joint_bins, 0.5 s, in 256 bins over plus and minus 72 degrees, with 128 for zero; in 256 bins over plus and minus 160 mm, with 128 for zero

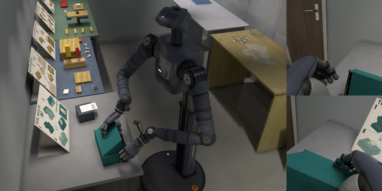R joints 31 25 -69 110 1 -71 91, 473 8 124, 11 36 -93, 99 -15 6, 80, tips 16 2 124, 21 95 126, 4 98 125, -12 99 121, -28 95 107. L joints 0 34 -42 109 -32 -49 116, 491 151 93, 51 -43 -74, -79 -57 -21, 30, tips 16 -25 124, 21 -70 125, 4 -70 125, -12 -71 122, -28 -73 109. Torso joints 831. Base. Camera 889 1215 1327, -37 -72 -59, -89 47 -1

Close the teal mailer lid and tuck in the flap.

128 128 128 128 128 128 128 165 128 129 128 128 127 128 128 126 128 128 127 128 128 127 128 128 128 128 128 128 128 128 125 127 129 128 128 128 128 128 128 128 128 128 128 128 128 128 128 128 128 128
